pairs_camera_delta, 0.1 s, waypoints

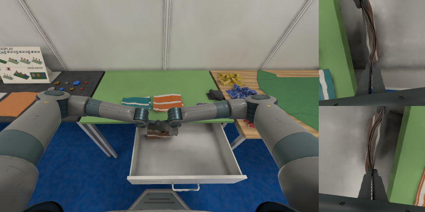R 75 164 791, 0 45 89, -1 -89 45, 4. L -89 163 790, 0 44 90, 0 90 -44, 4. Base. Head 0 48. Camera 1469, 0 -67 -75

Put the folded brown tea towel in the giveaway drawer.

R: position x=+1 y=+49 z=-1 rotation rx=+2.1 ry=+0.0 rz=+0.0 grip=-3 | L: position x=+1 y=+49 z=-1 rotation rx=+2.2 ry=+0.0 rz=+0.0 grip=-4 | base forward=+0 left=+0 turn_left=+0.0 | head pan=+0.2 tilt=+0.0
